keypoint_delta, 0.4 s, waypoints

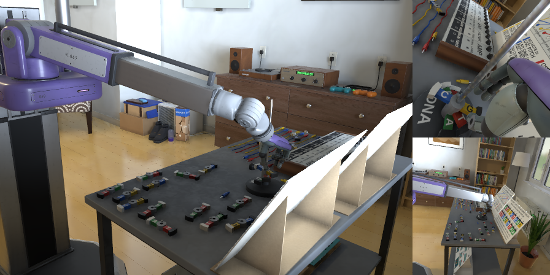R 217 431 1064, 1 99 14, 88 -7 47, 29, tips 15 26 122, 24 70 123, 7 69 123, -8 30 71, -18 31 62. Base. Camera 525, 1 31 95, 100 -3 0

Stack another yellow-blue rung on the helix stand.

R555400528493500497503501497t500499500i500499500m500500500r500502507l500501507 B500500500
